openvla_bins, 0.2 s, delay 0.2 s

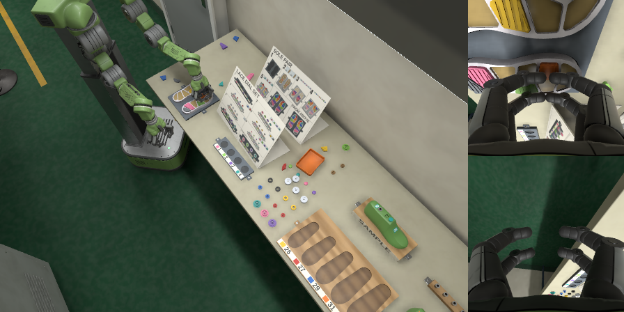R -353 -81 1815, 23 57 79, 63 -71 32, 37, tips 18 -27 131, 18 26 131, -18 26 131, -18 -26 131. L -162 -317 1971, 19 61 77, 84 -51 19, 3, tips 18 11 125, 18 -8 125, -18 -7 129, -18 7 129. Base. Camera 1593, -8 -47 -88

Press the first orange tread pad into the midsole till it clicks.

129 128 128 128 128 128 74 128 128 128 128 128 128 128 128 128 128 128 128 128 119 113 128 128 128 74 128 135 128 128 118 128 128 119 129 128 137 129 128 128 128
